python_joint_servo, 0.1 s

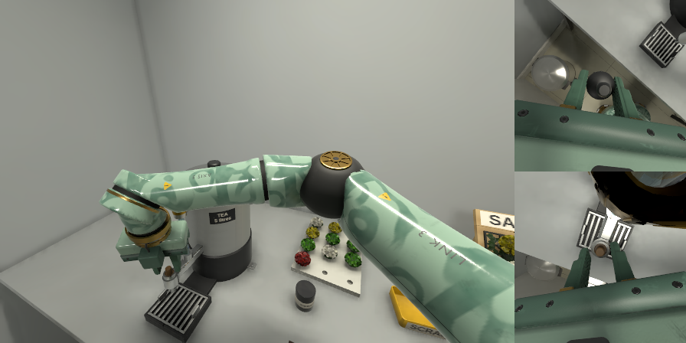R joints 118 0 -101 75 -119 97 -125, 584 41 910, 25 -4 -97, -18 -98 -1, 30. L joints 94 68 -56 127 121 -113 79, 498 281 988, 42 -11 -90, -26 -97 0, 35. Torso joints 200. Base. Head -20 23. Camera 218 -31 1268, 86 -31 -39, -34 -94 0
right.servo_j([2.057, 0.009, -1.770, 1.314, -2.072, 1.689, -2.174])
right.gripper.move(0.030)
left.servo_j([1.636, 1.180, -0.974, 2.221, 2.104, -1.978, 1.374])
left.gripper.move(0.035)
torso.move(0.200)
base.move(0.000, 0.000, 0.000)
head.move(-0.349, 0.401)

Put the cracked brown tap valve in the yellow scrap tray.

right.servo_j([2.047, 0.011, -1.774, 1.322, -2.078, 1.679, -2.162])
left.gripper.move(0.024)
head.move(-0.346, 0.401)
